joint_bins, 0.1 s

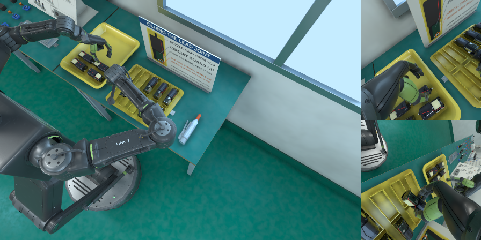R joints 84 41 -88 117 77 -63 -36, 435 -74 911, 45 -17 -88, -22 93 -29, 27, tips 15 25 124, 24 67 126, 6 67 125, -10 42 56, -22 42 51. L joints 69 41 -66 104 66 -78 52, 498 113 919, -25 -18 -95, -96 18 22, 48, tips 15 -15 124, 23 -78 125, 7 -78 125, -10 -41 66, -22 -40 59. Torso joints 388. Base. Camera 145 -580 1797, 30 20 -93, 55 -84 0

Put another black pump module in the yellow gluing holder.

121 141 132 128 139 136 125 32 128 128 128 128 128 128 128 128 128 128 128 128 128 128 128 115 141 131 139 118 145 138 129 128 128 128 128 128 128 128 128 128 128 128 128 128 128 128 128 128 128 128
